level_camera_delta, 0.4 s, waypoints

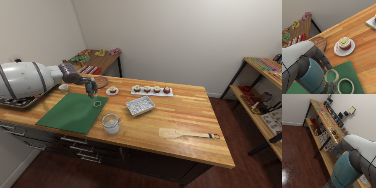R 644 217 146, 0 100 0, 85 0 53, 119, tips 21 -14 152, 30 130 154, 6 130 155. L -350 524 601, 3 100 -7, -2 -7 -100, 36, tips 22 -30 153, 30 -88 154, 6 -84 154. Base. Head 12 41. Camera 1525, 0 66 75, 100 0 0

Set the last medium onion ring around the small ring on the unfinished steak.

R500501500500500500500t500500500 L652500537496509498486t500496499i500502500m500502500 B500500500
